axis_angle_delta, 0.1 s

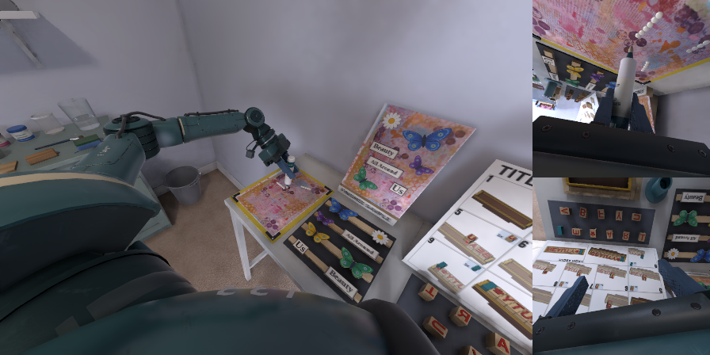R 398 -286 269, 0 0 -100, 0 100 0, 110. L 521 201 101, 5 -71 -70, 100 7 0, 23. Base. Camera 100 44 486, 62 39 -68, 53 -85 0

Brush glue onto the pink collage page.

right position: 0.0 0.0 0.0
left position: -1.2 -3.8 0.1; rotation: 0.32 -0.83 -0.46 0.1; gripper: 1.3
base: 0.0 0.0 0.0
